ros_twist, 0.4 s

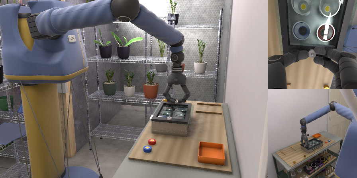R 802 -96 97, 0 0 -100, -100 5 0, 13, tips 0 -21 159, 15 14 161, -15 14 161. Base. Camera 870 -1510 551, -21 94 -26, 98 22 -1

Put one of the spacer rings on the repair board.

twist: {linear: {x: 0.000, y: 0.000, z: 0.012}, angular: {x: 0.00, y: 0.00, z: 0.00}}
gripper: {position: 0.000}
thumb: {thumb_x: 0.000, thumb_y: 0.010, thumb_z: -0.002}
index: {index_x: 0.000, index_y: 0.005, index_z: -0.001}
middle: {middle_x: 0.000, middle_y: 0.006, middle_z: -0.003}
cmd_vel: {linear: {x: 0.000, y: 0.000}, angular: {z: 0.000}}
